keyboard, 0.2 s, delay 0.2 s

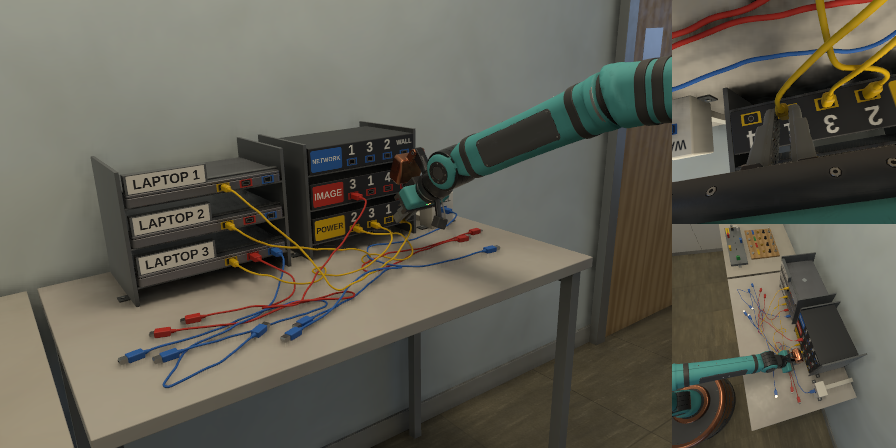R 139 394 1309, -40 64 65, -85 0 -53, 12. Camera 471, -1 30 96, 100 5 0

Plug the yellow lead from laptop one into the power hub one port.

> s1 x12
